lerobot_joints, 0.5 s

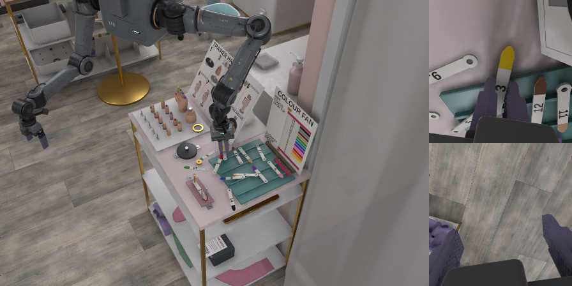R joints 16 1 3 76 -6 -92 3, 526 -261 697, 0 0 -100, 0 -100 0, 94. L joints 78 108 -114 117 -51 -22 -53, 224 579 804, 10 17 -98, -58 81 8, 13. Torso joints 478. Base. Camera 1297 1164 2097, -60 -36 -71, -51 86 0
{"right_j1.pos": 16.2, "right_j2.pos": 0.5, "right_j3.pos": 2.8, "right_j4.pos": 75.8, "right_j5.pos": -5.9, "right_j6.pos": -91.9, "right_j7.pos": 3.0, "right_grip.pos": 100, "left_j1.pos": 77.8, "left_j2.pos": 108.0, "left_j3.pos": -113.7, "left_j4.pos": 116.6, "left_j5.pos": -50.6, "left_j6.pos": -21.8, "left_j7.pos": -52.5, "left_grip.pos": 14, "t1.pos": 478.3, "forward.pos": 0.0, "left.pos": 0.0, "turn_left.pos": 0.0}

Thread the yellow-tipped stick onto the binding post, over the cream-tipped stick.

{"right_j1.pos": 16.2, "right_j2.pos": 0.5, "right_j3.pos": 2.8, "right_j4.pos": 75.7, "right_j5.pos": -5.9, "right_j6.pos": -91.9, "right_j7.pos": 3.0, "right_grip.pos": 100, "left_j1.pos": 84.4, "left_j2.pos": 105.9, "left_j3.pos": -110.4, "left_j4.pos": 113.9, "left_j5.pos": -61.3, "left_j6.pos": -17.9, "left_j7.pos": -22.5, "left_grip.pos": 0, "t1.pos": 478.5, "forward.pos": 0.0, "left.pos": 0.0, "turn_left.pos": 0.0}
